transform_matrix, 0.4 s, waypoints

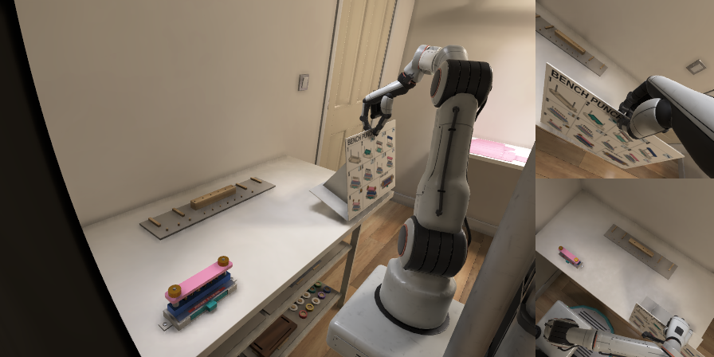R 416 -473 1109, -6 -1 -100, 100 1 -6, 0, tips 22 59 176, 33 78 177, 9 77 177, -14 60 79, -31 60 72. Base. Camera -19 693 1406, 57 -71 -41, -76 -65 7
matrix: -0.006 0.998 -0.056 0.416 1.000 0.006 -0.008 -0.473 -0.007 -0.056 -0.998 1.109; gripper: 0.000; thumb: 0.022 0.059 0.176; index: 0.033 0.078 0.177; middle: 0.009 0.077 0.177; ring: -0.014 0.060 0.079; little: -0.031 0.060 0.072
base: 0.000 0.000 0.000

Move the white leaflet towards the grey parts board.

matrix: -0.006 0.998 -0.060 0.417 1.000 0.006 -0.006 -0.473 -0.006 -0.060 -0.998 1.114; thumb: 0.024 0.080 0.167; index: 0.032 0.071 0.174; middle: 0.008 0.067 0.172; ring: -0.014 0.060 0.080
